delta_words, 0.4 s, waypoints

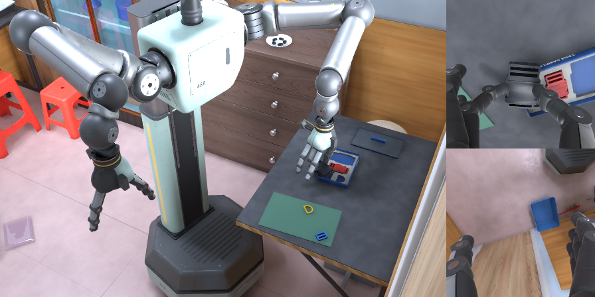R -274 836 744, 0 100 0, 71 0 71, 126, tips 0 -75 145, 23 74 147, 0 74 147, -23 74 147. L 281 1107 1156, 2 100 -3, 80 1 61, 31, tips 0 25 145, 23 -78 145, 0 -23 147, -23 -84 143. Base. Camera 1972, -3 66 75, 100 4 0

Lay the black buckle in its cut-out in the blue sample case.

R right 1 tipaway 0 L right 75 down 4 away 67 tipnear 1 ccw 23 tipright 1 close 15t500488496i500500500m500520493r500496497 B500500500
